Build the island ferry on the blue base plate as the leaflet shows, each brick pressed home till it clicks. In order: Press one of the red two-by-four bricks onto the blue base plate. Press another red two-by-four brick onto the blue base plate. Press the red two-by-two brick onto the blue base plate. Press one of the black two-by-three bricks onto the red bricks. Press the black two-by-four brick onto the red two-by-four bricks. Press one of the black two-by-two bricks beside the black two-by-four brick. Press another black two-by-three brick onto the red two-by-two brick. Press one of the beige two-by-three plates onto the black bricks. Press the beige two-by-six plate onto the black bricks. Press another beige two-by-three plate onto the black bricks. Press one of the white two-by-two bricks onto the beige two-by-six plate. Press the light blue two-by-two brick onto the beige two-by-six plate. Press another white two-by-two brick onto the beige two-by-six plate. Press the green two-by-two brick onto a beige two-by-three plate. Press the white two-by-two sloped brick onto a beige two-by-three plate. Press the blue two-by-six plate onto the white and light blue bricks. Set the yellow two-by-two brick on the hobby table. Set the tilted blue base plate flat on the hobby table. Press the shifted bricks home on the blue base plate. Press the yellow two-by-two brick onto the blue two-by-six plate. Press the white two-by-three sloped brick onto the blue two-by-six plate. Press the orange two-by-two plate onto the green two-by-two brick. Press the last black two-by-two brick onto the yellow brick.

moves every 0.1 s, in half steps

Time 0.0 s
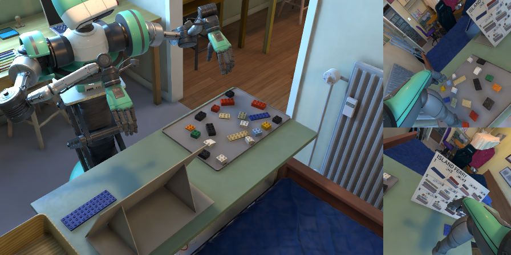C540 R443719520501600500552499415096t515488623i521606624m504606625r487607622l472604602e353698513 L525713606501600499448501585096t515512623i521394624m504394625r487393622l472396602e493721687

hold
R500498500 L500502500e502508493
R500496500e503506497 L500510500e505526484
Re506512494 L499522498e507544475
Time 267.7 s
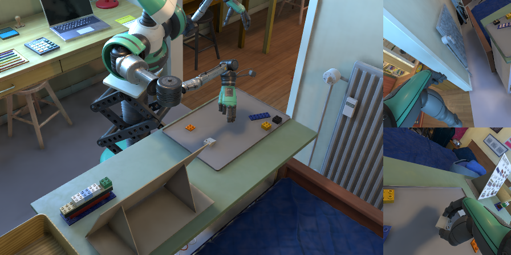C540 R541765587501600500495500400026t515526624i524567625m508566625r490541557l478541552e479712557 L558728734501600500408501538096t515512623i521394624m504394625r487393622l472396602e494747771

R473546521501512504500e509488508
R488542508e506496506
R497528503e504496505
R500514500e503498503
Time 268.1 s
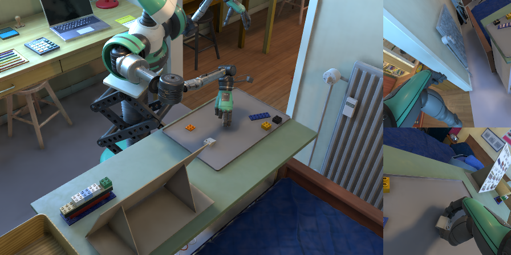C540 R539773589500600500491500400026t515526624i524567625m508566625r490542556l478542551e480710558 L558728734501600500408501538096t515512623i521394624m504394625r487393622l472396602e494747771

hold
R500500500
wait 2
R500502500
R500506500e503490503
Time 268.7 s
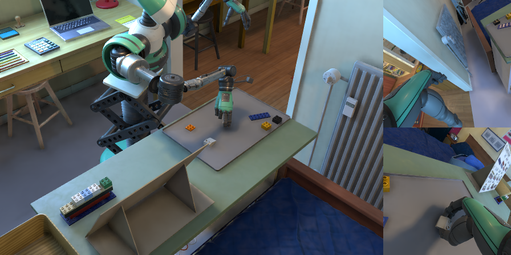C540 R539773589500600500491500400026t515526624i524567625m508566625r490542556l478542551e480710558 L558728734501600500408501538096t515512623i521394624m504394625r487393622l472396602e494747771

R500510500e503486503
R500508500e503488503
R498508501e503490503
R500500500e500500500
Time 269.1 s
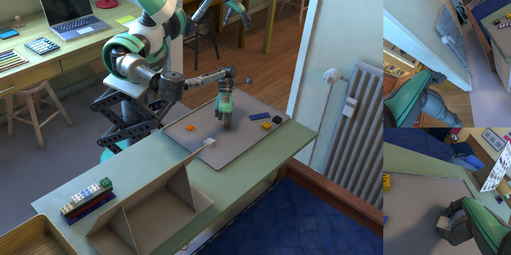C540 R539775589500600500491500400026t515526624i524567625m508566625r490542556l478542551e481708559 L558728734501600500408501538096t515512623i521394624m504394625r487393622l472396602e494747771

hold
R499500498
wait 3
Rt502531489i498486496m498483493r500501499
Rt501516496i499493498m499492497
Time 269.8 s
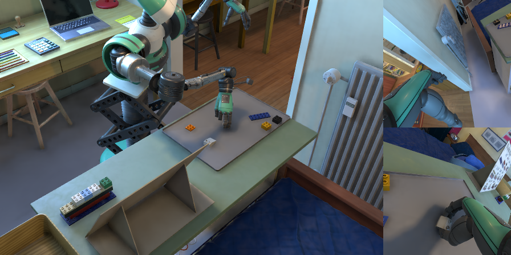C540 R539775589500600500491500400026t515526624i524567625m507566625r490542556l478542551e481708559 L558728734501600500408501538096t515512623i521394624m504394625r487393622l472396602e494747771

R498498501t500499500i500501500m501500500r500499500e500492500
Rm501501500r500499500e501488502
Rt500499500i500502500m500502500
Rt500499500i500502500m500502500
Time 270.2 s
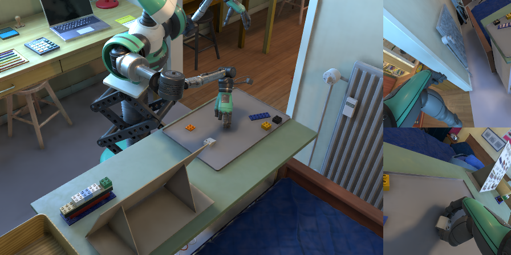C540 R539774589500600500491500400030t515523625i524569625m508568626r490542556l478542551e481707559 L558728734501600500408501538096t515512623i521394624m504394625r487393622l472396602e494747771

Rt500497500i500503500m500503500
Rt500493499i500507500m500507499r500499502l500499501
Rt500495500i500505500m499506500r500499506l501498505
Ri500502500l500499504
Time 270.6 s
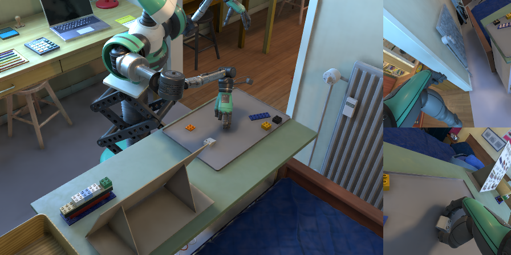C540 R539775589500600500491500400041t515518624i524575625m508574625r490541558l478540552e481707559 L558728734501600500408501538096t515512623i521394624m504394625r487393622l472396602e494747771

Rt500500501m499501500l500499503
Rt500501500r500500502l500500502
Rr500500502e503490503
hold
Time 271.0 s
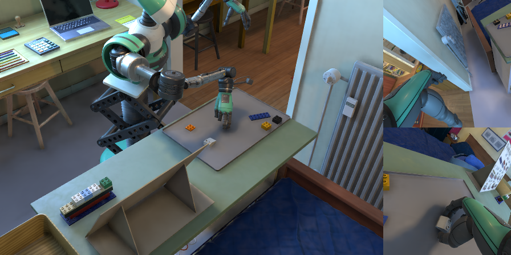C540 R539775589500600500491500400041t515519625i524574625m507575625r490541562l478540556e481706559 L558728734501600500408501538096t515512623i521394624m504394625r487393622l472396602e494747771

R500496500i500501500r500500502l500500502
R500486500r500500502e501484502
R499472498e499468502
R500460500r500500502l501500501e497456505
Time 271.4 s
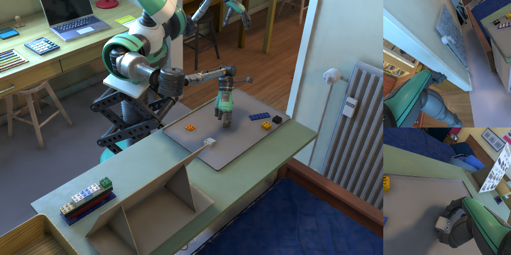C540 R539772589500600500491500400041t515519624i524575625m507575625r490541565l478540558e481702560 L558728734501600500408501538096t515512623i521394624m504394625r487393622l472396602e494747771

R500456500e496448507
R501462502e499460509
R499474502l500499501
R501486502500492500500
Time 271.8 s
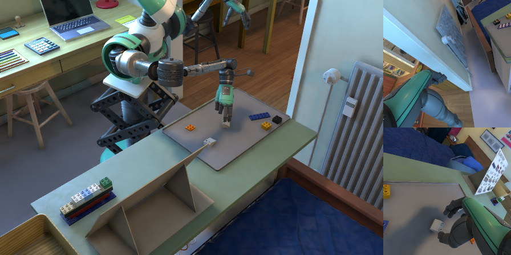C540 R539764589500600500491500400041t515519624i524575625m507575625r490541566l479539559e480694561 L558728734501600500408501538096t515512623i521394624m504394625r487393622l472396602e494747771

R500496500500476500500
R500498500500456500500
R500498500500436500500
R498500501502418499500
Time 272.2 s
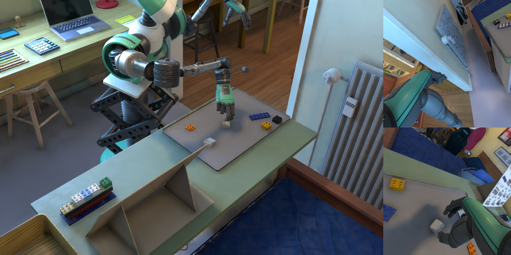C540 R540763589500600500522500402041t515519624i524575625m507575625r490540566l479539560e476693557 L558728734501600500408501538096t515512623i521394624m504394625r487393622l472396602e494747771

R498500501502404499500
R498498501502396499500
R498498501502394499500e411506448
R498500501502394499500
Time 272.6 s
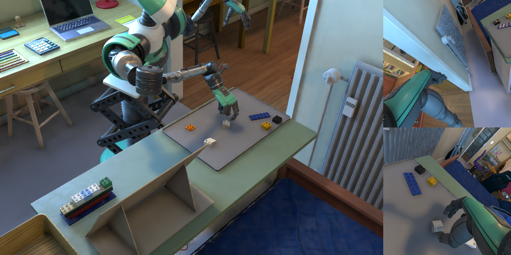C540 R539763590499600500582501443041t515519624i524575625m507575625r490540566l479539560e459694546 L558728734501600500408501538096t515512623i521394624m504394625r487393622l472396602e494747771

R500500500501396498500
R499502498501402498500e435518474
R499500498504410499500
R502498499504418501500
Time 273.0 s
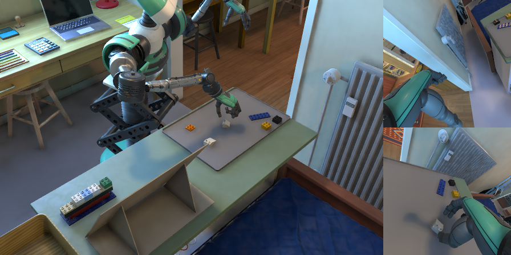C540 R539764590499600499599501513041t515519624i524575625m507575625r490540566l479539560e446697540 L558728734501600500408501538096t515512623i521394624m504394625r487393622l472396602e494748771

R503496497504422499500
R501500498502424499500
R502500499502422499500e519540500
R500500500502412499500
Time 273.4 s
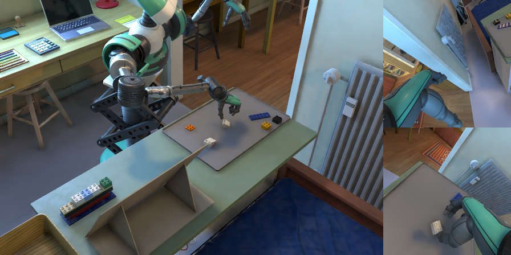C540 R539763590499600500576501565041t515519624i524575625m507575625r490540566l479539560e447703539 L558728734501600500407501538096t515512623i521394624m504394625r487393622l472396602e494747771

R499500498502408499500
R500500500502414499500
R501498502501430498500
R501500502499448498500
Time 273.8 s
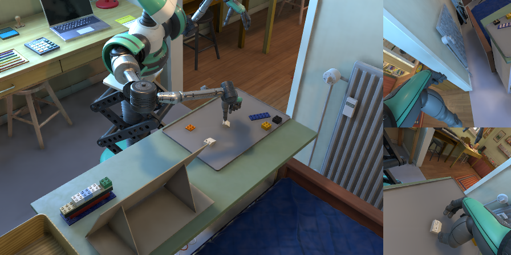C540 R539763589500600501525499597041t515519624i524575625m507575625r490540566l479539560e457709543 L558728734501600500408501538096t515512623i521394624m504394625r487393622l472396602e494747771

R500500500500466500500
R500500500500484500500
hold
hold
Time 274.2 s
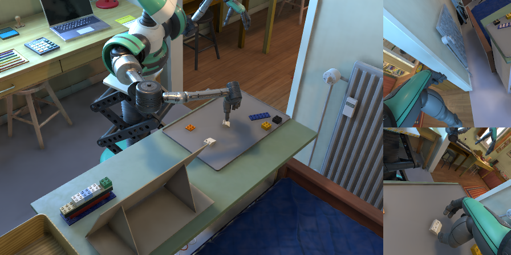C540 R539763590500600501509499600041t515519624i524575625m507575625r490540566l479539560e461710544 L558728734501600500408501538096t515512623i521394624m504394625r487393622l472396602e494747771

R498514499
R496532499498504501500
R494542500
R496542499500504500500
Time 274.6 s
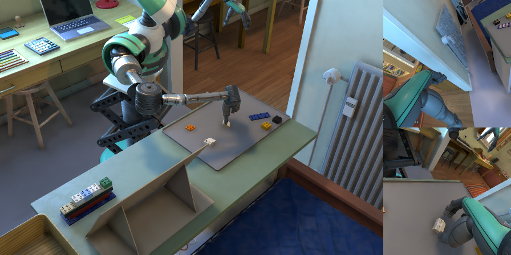C540 R539769589500600500511500599041t515519624i524575625m507575625r490540566l479539560e460712544 L558728734501600500408501538096t515512623i521394624m504394625r487393622l472396602e494747771

R498534501
R498522501t500503500i500498500m500497500
R500510500t500505500i500495500m500495500
R500504500
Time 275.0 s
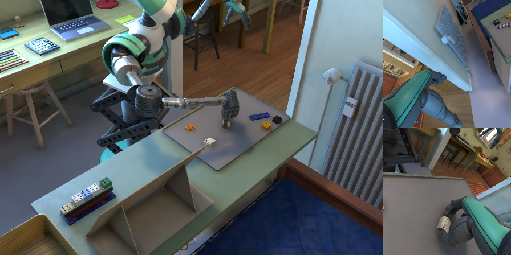C540 R539774589500600500512500599037t515521624i524573625m507573625r490540566l479539560e460714544 L558728734501600500408501538096t515512623i521394624m504394625r487393622l472396602e494747771

Rt500504500i500496500m500495500
R498500501t500504500i500496500m500495500
Rt500504500i500496500m500495500
Rt500499500i500496500m499500500
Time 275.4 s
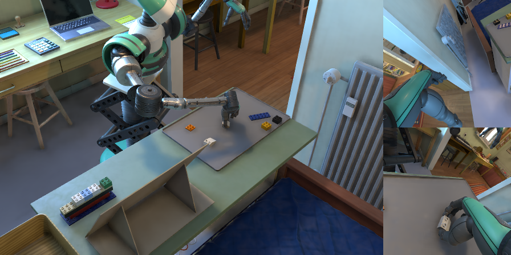C540 R538775590500600500512500599029t515524625i524569625m507568626r490540566l479539560e460714544 L558728734501600500408501538096t515512623i521394624m504394625r487393622l472396602e494747771

Rt500506499i499498500m499497499
Rt501520495i499492498m499491497r500500497l501501498
R500496500t503532489i498487496m500485494
R500482500t504534487i498485495m500484493l501500497e502486499
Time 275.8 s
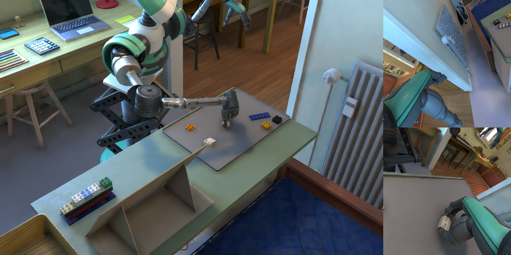C540 R538774589500600500512500599026t515526624i524567625m506567625r490541564l479539558e460714544 L558728734501600500408501538096t515512623i521394624m504394625r487393622l472396602e494747771

R497464497t504534487i498483495m499482493r500500497l500500497
R484448482
R466444462500506500500r500500497l500500498
R451454448500518500500m500483493r500500497l501501498
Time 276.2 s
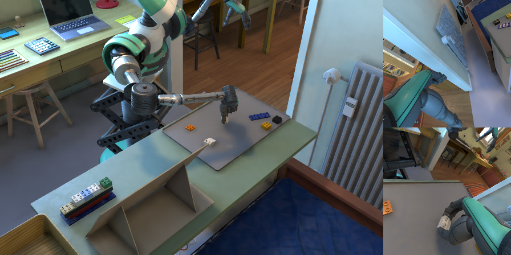C540 R535765586500600500514500599025t515526624i524567625m505567625r491540561l479539555e455710542 L558728734501600500408501538096t515512623i521394624m504394625r487393622l472396602e494747771

R442472440500530500500
R448484445501536502500r499500497l500501498
R457490455501538502500
R462494459500538500500
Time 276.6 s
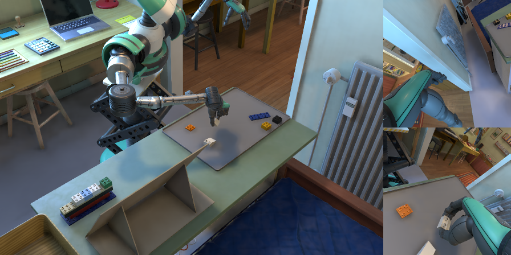C540 R524761574500600500538500593025t515526624i524567625m506567625r490540558l479541553e436709537 L558728734501600500408501538096t515512623i521394624m504394625r487393622l472396602e494747771

R462494459500538500500r500501498l500501498
R461496460501538502500
R461496460501538502500
R462496459500538500500r500502499
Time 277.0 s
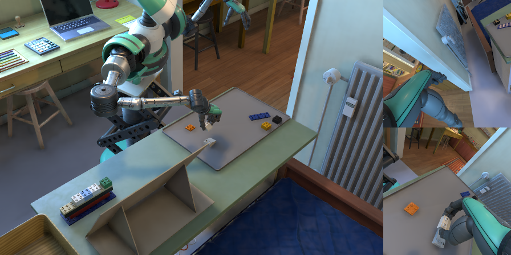C540 R515760565500600501563500578025t515526624i524567625m506567625r490541556l478541551e420710537 L558728734501600500408501538096t515512623i521394624m504394625r487393622l472396602e494747771

R463496461498538501500
R461496462498538501500
R461496460500538500500
R462496459500538500500
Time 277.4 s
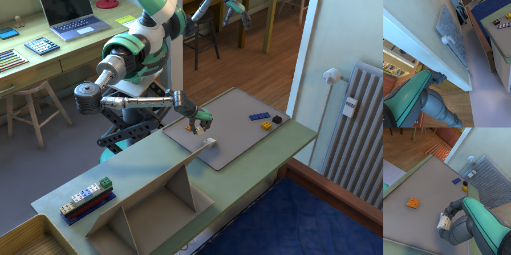C540 R507759557500600500582500557025t515526624i524567625m506567625r490543556l478542551e405710540 L558728734501600500408501538096t515512623i521394624m504394625r487393622l472396602e494747771

R462496459500538500500
R462496459500538500500e444508521
R461496460498538501500e447510525
R463494461498538501500e451512525
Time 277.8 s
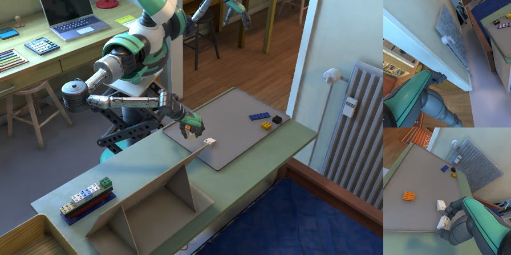C540 R499758548500600500595500531025t515526624i524567625m506567625r490543556l478542551e393712545 L558728734501600500408501538096t515512623i521394624m504394625r487393622l472396602e494747771

R463494461500538500500e456508526
R461498460500538500500e461502529
R462496459500538500500e460500527
R462498459501538502500
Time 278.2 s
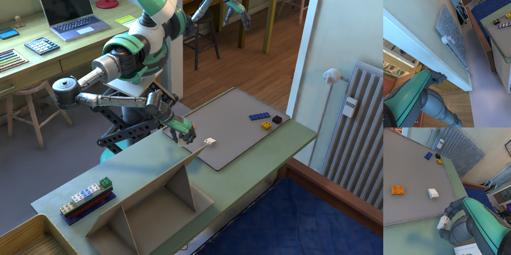C540 R490758539500600500600500502025t515526624i524567625m506567625r490543556l478542551e384713552 L558728734501600500408501538096t515512623i521394624m504394625r487393622l472396602e494747771

R463492461498538501500
R457500463498538501500
R461494460498538501500
R461496462500538500500
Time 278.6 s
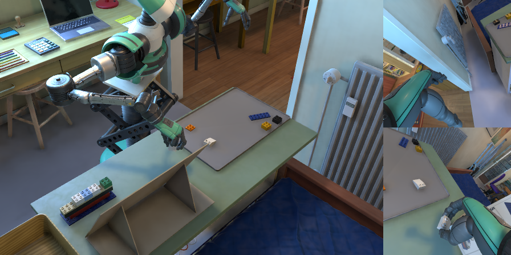C540 R482757530501600500596499474025t515526624i524567625m506567625r490543556l478542551e377712557 L558728734501600500408501538096t515512623i521394624m504394625r487393622l472396602e493747771

R461496462500538500500
R459496462498538501500
R459496462498538501500e482504522
R457496461500540500500e484506522
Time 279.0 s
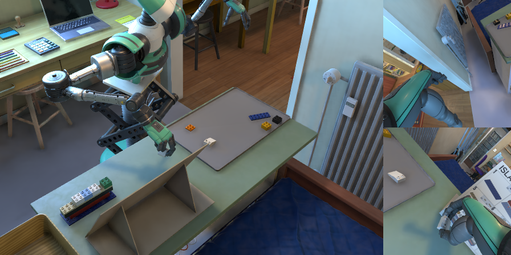C540 R473756522501600499585499447025t515526624i524567625m506567625r490543556l478542551e372712563 L558728734501600500408501538096t515512623i521394624m504394625r487393622l472396602e494747771

R451496456501538502500e482504522
R437494446498532501500e479500527
R422496436500524500500e475500533
R414496430500512500500e476502532
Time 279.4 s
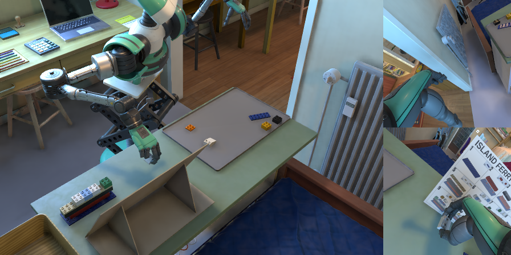C540 R460755511501600499570499428025t515526624i524567625m506567625r490543556l478542551e368713569 L558728734501600500407501538096t515512623i521394624m504394625r487393622l472396602e494747771

R412496431e485506526
R412496431e487508521
R412494431e493510512
R410494431e496508507
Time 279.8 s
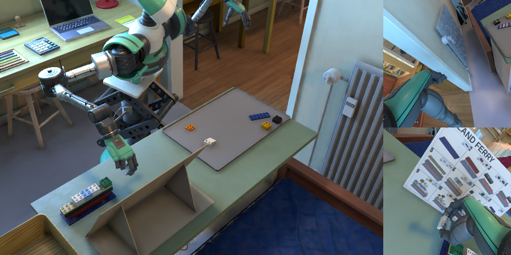C540 R441754496501600500569499428025t515526624i524567625m506567625r490543556l478542551e365714573 L558728734501600500407501538096t515512623i521394624m504394625r487393622l472396602e494747771

R411496433e503508497
R412494433e506508492
R412494433e510506484
R412496431499502502500e514502477
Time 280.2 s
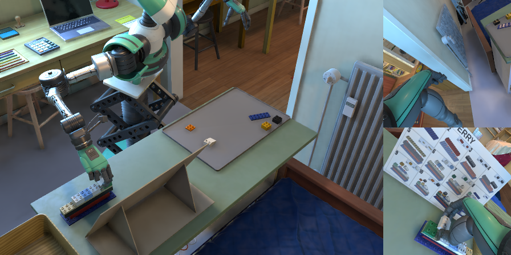C540 R421753481501600500569499428025t515526624i524567625m506567625r490543556l478542551e366716572 L558728734501600500408501538096t515512623i521394624m504394625r487393622l472396602e494747771

R412498433e518502471
R418502437
R426508443
R442514453
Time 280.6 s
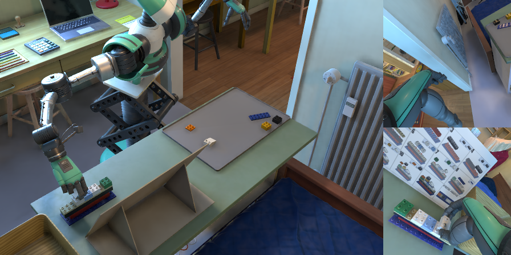C540 R404754468500600500569499427025t515526624i524567625m506567625r490543556l478542551e371717565 L558728734501600500408501538096t515512623i521394624m504394625r487393622l472396602e494747771

R459524469
R476526484
R492522494
R500514500500500500500
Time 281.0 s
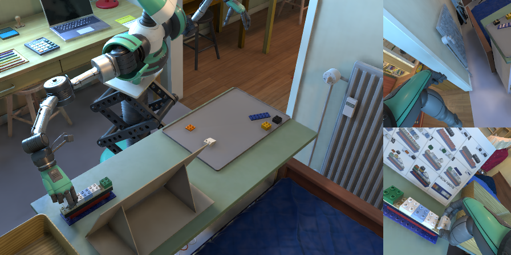C540 R398759463500600499568499427025t515526624i524567625m506567625r490543556l478542551e373717562 L558728734501600500408501538096t515512623i521394624m504394625r487393622l472396602e494747771

hold
hold
hold
R501506504499498498500
R503512510
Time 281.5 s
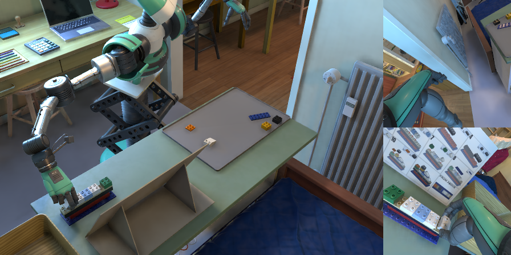C540 R398760464501600499569499428025t515526624i524567625m506567625r490543556l478542551e373718562 L558728734501600500408501538096t515512623i521394624m504394625r487393622l472396602e494747771

R500510508
R499506504
R501506502
R502506499
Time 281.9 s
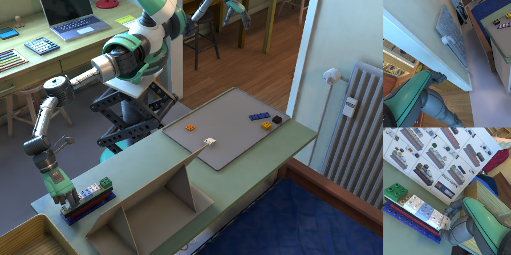C540 R398763465501600499569499428025t515526624i524567625m506567625r490543556l478542551e372719563 L558728734501600500408501538096t515512623i521394624m504394625r487393622l472396602e494747771

hold
R500502500
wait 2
R500504500t505541481i497479492m499480491
R501508502t505542480m499479491
R499512502m499479490
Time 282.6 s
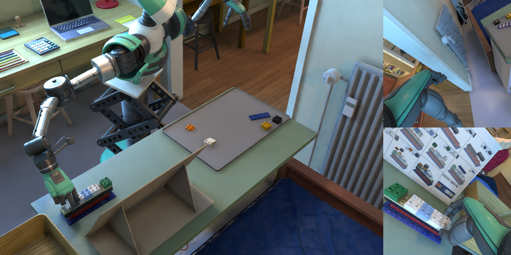C540 R398763465501600499569498428025t515527624i523567625m507567625r490543556l478542551e372719563 L558728734501600500408501538096t515512623i521394624m504394625r487393622l472396602e494747771

R498516501500500500500i497478492
R498518501
R498522501
R498526501
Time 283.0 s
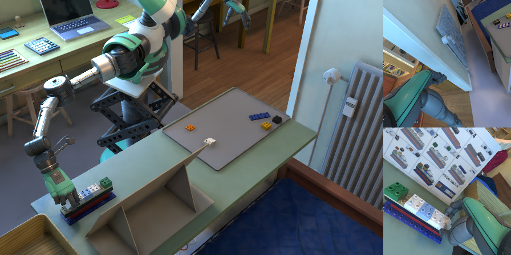C540 R399764465502600498569498428025t515527624i523567625m507567625r490543556l478542551e372720564 L558728735501600500408501538096t515512623i521394624m504394625r487393622l472396602e494747771

R497526503
R499502498
hold
R499504496500500500500t505543479i498479492
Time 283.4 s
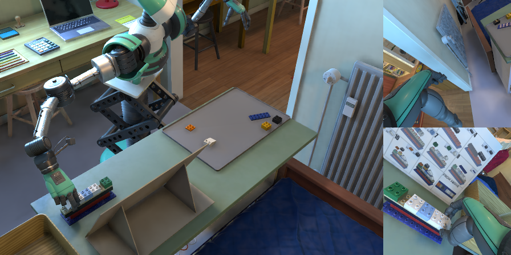C540 R399764465501600499569498428025t515527624i523566625m508566625r490543556l478542551e372719563 L558728734501600500408501538096t515512623i521394624m504394625r487393622l472396602e494747771

hold
hold
hold
R498506501
R498510501
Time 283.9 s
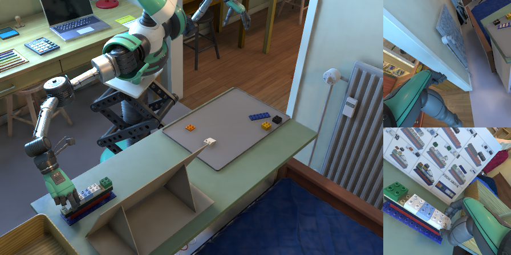C540 R399764465502600498569498428025t515527624i523567625m508567625r490543556l478542551e372720564 L558728734501600500408501538096t515512623i521394624m504394625r487393622l472396602e494747771

R496514501
R497518503
R497522503
R494526502
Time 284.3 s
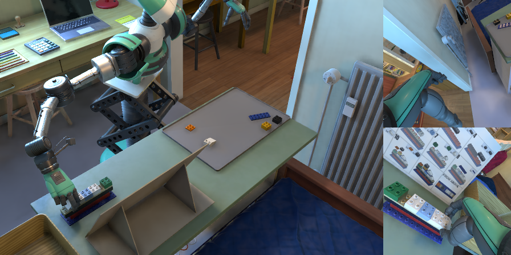C540 R399764465502600497569497428025t514527624i523567625m508567625r490543556l478542551e372720564 L558728735501600500408501538096t515512623i521394624m504394625r487393622l472396602e494747771

R494530502
R495534504
R495538504
R494538502
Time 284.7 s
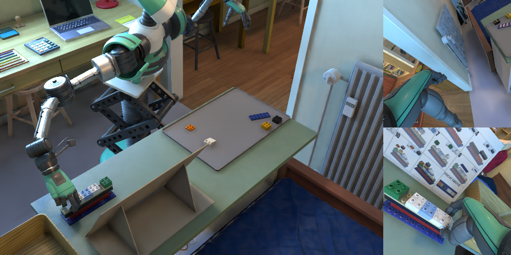C540 R399767465502600498569497428025t514528624i523567625m508567625r490543556l478542551e372721564 L558728735501600500407501538096t515512623i521394624m504394625r487393622l472396602e494747771

R494526502
R494520502
hold
hold
R496512499
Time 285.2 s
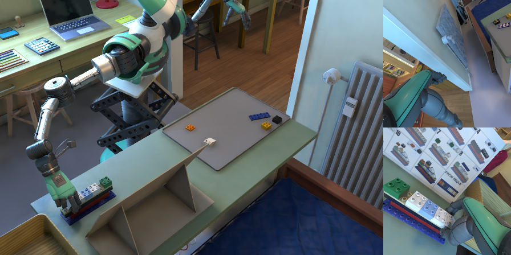C540 R399767465502600497569497428025t514528624i523567625m508567625r490543556l478542551e372721564 L558728735501600500408501538096t515512623i521394624m504394625r487393622l472396602e494747771

R496504499
R496504499
hold
hold
hold
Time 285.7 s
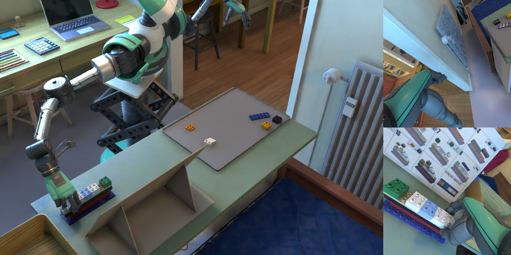C540 R398767465502600498569498428025t514527624i523567625m508567625r490543556l478542551e372721564 L558728734501600500408501538096t515512623i521394624m504394625r487393622l472396602e494747771

hold
R498502499t504531488i499485495m498484494
R498500499t501509498i500495499m499495499
Rt500499500i500501500m500501500
R498500501t500499500i499501500m500501500
R498498501t500499500i499502500m500502500
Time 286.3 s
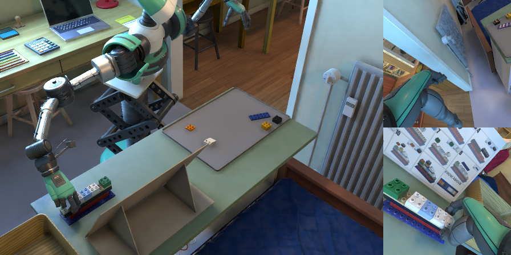C540 R398767465501600499569498428030t514524624i523569625m508569625r490543556l478542551e372720564 L558728734501600500408501538096t515512623i521394624m504394625r487393622l472396602e494747771

R500496500t500499500i500502500m500502500
R502484499t500493500i500507500m500506500r500499502l500499501
R502470499t501493500i501507500m499506500r500499504l500499503
R500464500t501495500i501504500m499503500l500499503
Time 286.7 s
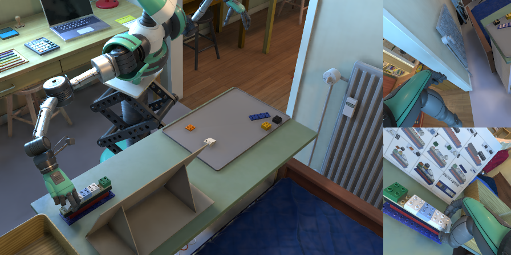C540 R398763465501600499569498428042t514519624i523576625m508575625r490542558l478541553e372719564 L558728734501600500408501538096t515512623i521394624m504394625r487393622l472396602e494747771

R500462500t501499500i501500500r500499506l501499506
R500464500m499499500l500500504
R500470500r500500504l500500503
R500482500t500501500r500500502l500500502
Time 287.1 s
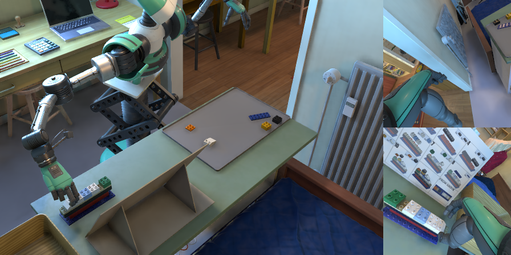C540 R398756465501600498569498428041t515518624i524575625m506574625r490541564l478540557e372717564 L558728734501600500408501538096t515512623i521394624m504394625r487393622l472396602e494747771

Rr500500502
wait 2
Rt500499500i499501500
Rt500493501i498509502m499490495
Rt500482501i495520501m499478480r500499501l501499501
